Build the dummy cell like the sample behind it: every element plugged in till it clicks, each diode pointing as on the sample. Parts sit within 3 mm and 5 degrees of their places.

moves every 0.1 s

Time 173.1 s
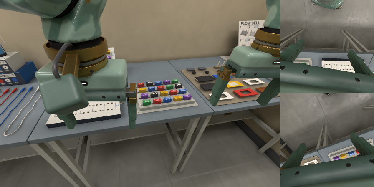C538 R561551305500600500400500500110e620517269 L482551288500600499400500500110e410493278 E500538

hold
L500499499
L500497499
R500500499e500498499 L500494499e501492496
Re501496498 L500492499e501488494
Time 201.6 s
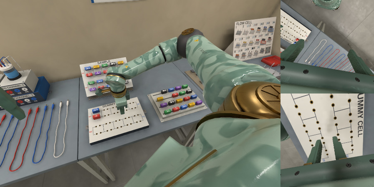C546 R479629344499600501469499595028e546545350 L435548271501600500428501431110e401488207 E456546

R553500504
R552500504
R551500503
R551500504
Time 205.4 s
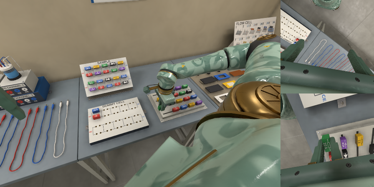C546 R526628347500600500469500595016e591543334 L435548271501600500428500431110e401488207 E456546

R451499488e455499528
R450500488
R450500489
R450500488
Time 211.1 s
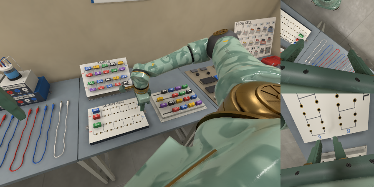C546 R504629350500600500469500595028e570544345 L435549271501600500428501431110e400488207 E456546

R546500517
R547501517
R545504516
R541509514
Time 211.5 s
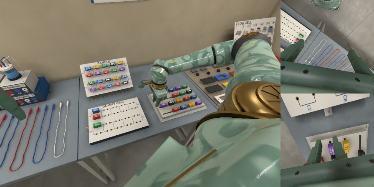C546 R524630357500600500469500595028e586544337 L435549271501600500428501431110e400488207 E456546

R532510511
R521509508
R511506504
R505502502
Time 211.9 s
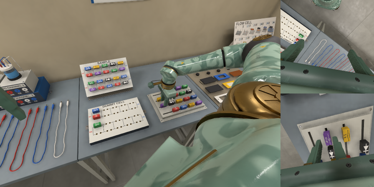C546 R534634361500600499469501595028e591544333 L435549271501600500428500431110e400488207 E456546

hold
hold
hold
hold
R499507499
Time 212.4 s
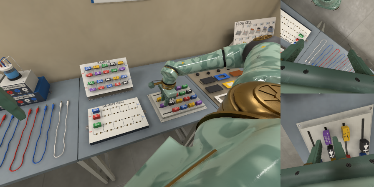C546 R534634361500600500469500595028e591544333 L435549271501600500428500431110e400488207 E456546

R499515499
R500516499
R500513499
R501508500
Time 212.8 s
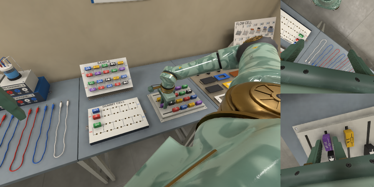C546 R534641361500600500468500595028e589545335 L435549271501600500428500431110e401488207 E456546

R501503500
R500501499
hold
hold
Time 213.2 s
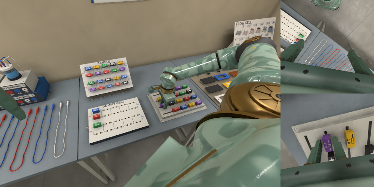C546 R534642361500600500469500595028e588546336 L435549271501600500428500431110e400488207 E456546

R500499500500500500472
hold
hold
hold
R500498500
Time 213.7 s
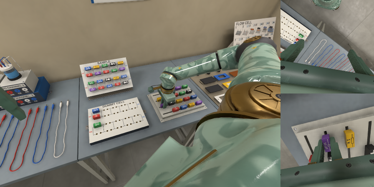C546 R534641361500600500469500595016e588545336 L435549271501600500428500431110e400488207 E456546

R500491500
R500482500
R500475500
R498472499
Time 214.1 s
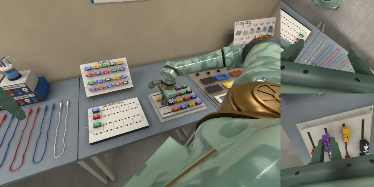C546 R534633361500600500469500595016e591544334 L435549271501600500428500431110e400488207 E456546

R493481496500500500500
R484491492
R472495486
R462495481e475497518
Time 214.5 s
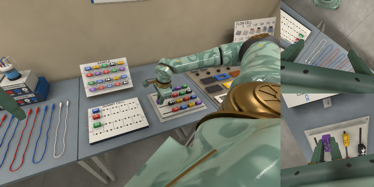C546 R525629356500600500469500595016e589544335 L435549271501600500428500431110e400488207 E456546

R456497478e468499520
R454498477e464501520
R454501476e460502519
R454500477
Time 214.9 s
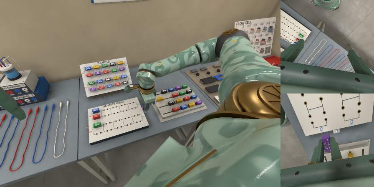C546 R505628346501600500469500595016e573543344 L435549271501600500428500431110e401488207 E456546

R454499477
R454499477
R454500477
R454500477
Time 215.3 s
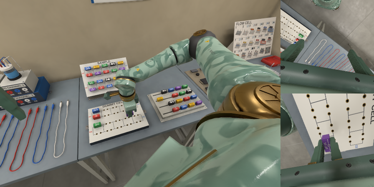C546 R484628336501600500469500595016e552546349 L435549271501600500428500431110e401488207 E456546

R454499477
R454500477
R454500477
R455501477
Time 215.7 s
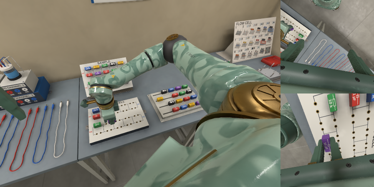C546 R463628326501600500469500595016e531549348 L435549271501600500428500431110e401488207 E456546

R458507479
R464512482
R474512487
R484509492
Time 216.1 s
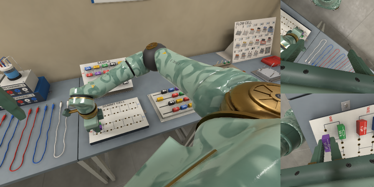C546 R449633319501600500469501595016e514553343 L435549271501600500428500431110e401488207 E456546

R493505497
hold
R501500500
hold
R501500500
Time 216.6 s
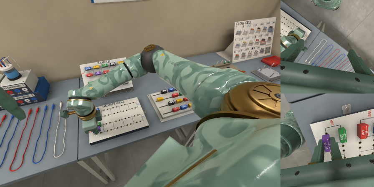C546 R448634318500600500469500595016e512554342 L435549271501600500428500431110e401488207 E456546

R501504500
R502507500
R501508500
R500507500
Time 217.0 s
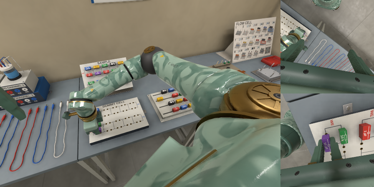C546 R449636319500600500469500595016e512556341 L435549271501600500428500431110e401488207 E456546

R500508500
R501511500
R501515500
R501517500
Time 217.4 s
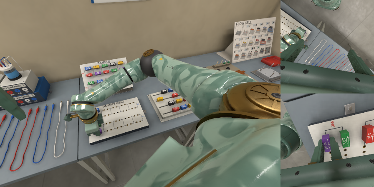C546 R448640319500600500469500595016e512558341 L435549271501600500428501431110e400488207 E456546

R501515500
R501510500
R501504500
R501498500
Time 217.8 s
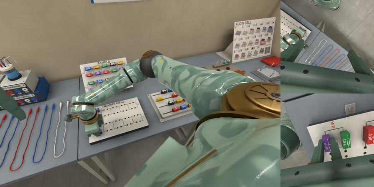C546 R448641319500600500469500595016e512559341 L435549271501600500428500431110e400488207 E456546

R501497500
hold
hold
hold
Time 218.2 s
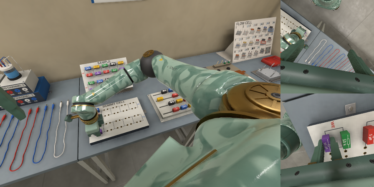C546 R449641318500600500469500595016e512558341 L435549271501600500428501431110e401488207 E456546

R500497500500500500512
hold
hold
hold
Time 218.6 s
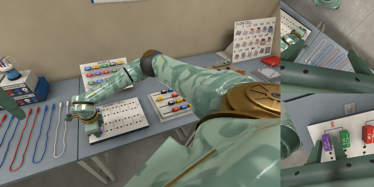C546 R448640319500600500469500595028e512558341 L435549271501600500428500431110e400488207 E456546

R500498500
R501489500
R502480501
R509480505
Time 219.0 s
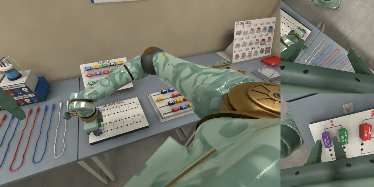C546 R449635319500600500469500595028e513555342 L435549271501600500428500431110e401488207 E456546

R519484512
R531488520
R540489526
R544493528
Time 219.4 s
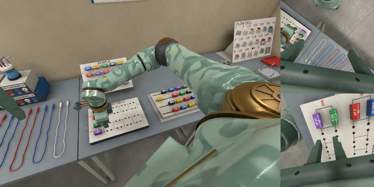C546 R461629327499600500469500595028e527550347 L435549271501600500428501431110e401488207 E456546

R544498528
R543500528
R543500528
R543500528
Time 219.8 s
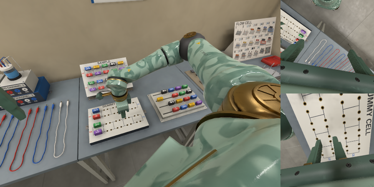C546 R481629340499600500468500595028e548547349 L435549271501600500428501431110e401488207 E456546

R544500528
R543499528e539491494
R543500528
R543500528
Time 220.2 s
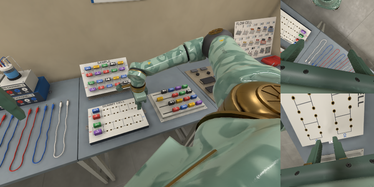C546 R500629352499600500468500595028e566544347 L435549271501600500428501431110e401488207 E456546

R543499528
R543500528
R543502528
R540506526501500499500
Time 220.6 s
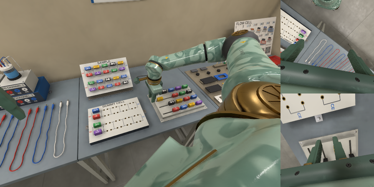C546 R519629365499600499468500595028e580543341 L435548271501600500428501431110e401488207 E456546

R534510522
R525510516
R515508510
R507504504
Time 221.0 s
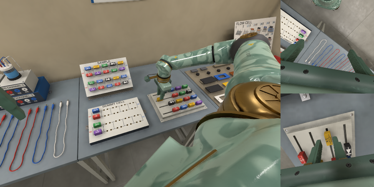C546 R530633372500600500468500595028e584544338 L435548271501600500428500431110e400488207 E456546

R502500501
hold
hold
R500508500
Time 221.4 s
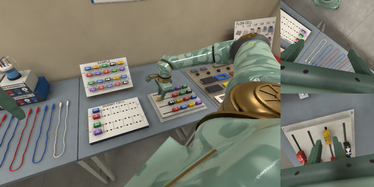C546 R531634373500600500468500595028e585544338 L435548271501600500428500431110e401488207 E456546

R499515500
R499516499
R500513499
R501508500
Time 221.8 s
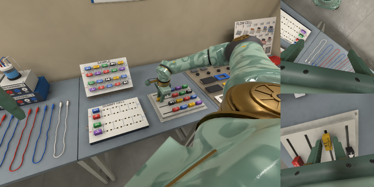C546 R531641373500600500469500595028e582546340 L435548271501600500428500431110e401488207 E456546

R500503500
hold
hold
R500500500500500500472
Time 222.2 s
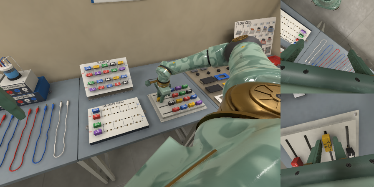C546 R531641373500600500468500595026e581546340 L435548271501600500428500431110e401488207 E456546

hold
hold
hold
R500498499
R500491499
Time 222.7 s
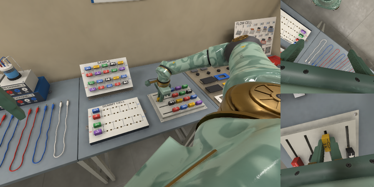C546 R531641373500600500469500595016e582546340 L435548271501600500428500431110e401488207 E456546

R500482500
R500475500
R499472499
R491480498
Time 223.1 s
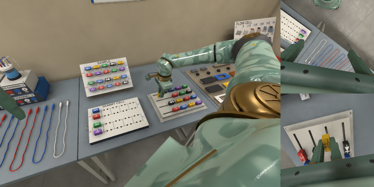C546 R530630373500600500469499595016e585544338 L435548271501600500428500431110e400488207 E456546

R483491496
R470496494e481497511
R459496491e472496515
R453497489
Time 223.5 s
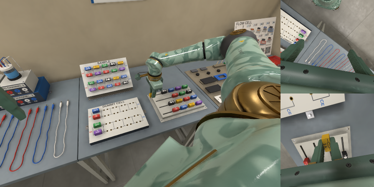C546 R515628370500600500468500595016e577543342 L435549271501600500428500431110e401488207 E456546

R452499488
R451499489
R451499489
R451500488
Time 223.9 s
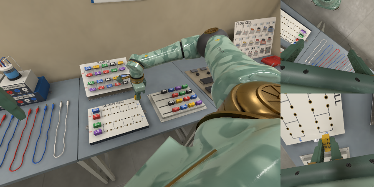C546 R494628364501600500469500595016e560544348 L435549271501600500428500431110e401488207 E456546

R451500488
R451499489
R452500489
R451500489
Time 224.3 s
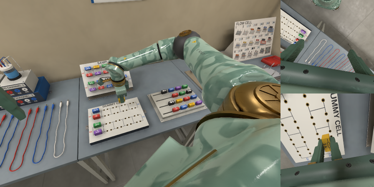C546 R472628359501600500469501595016e541546350 L435549271501600500428500431110e401488207 E456546

R452501489
R456507490
R462513491
R473512494
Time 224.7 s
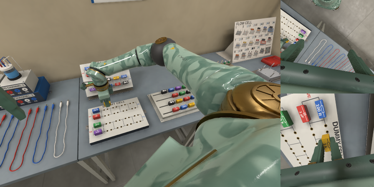C546 R453632355501600499469501595016e522550346 L435549271501600500428500431110e401488207 E456546

R484509496
R493504499
R498501500
hold
hold
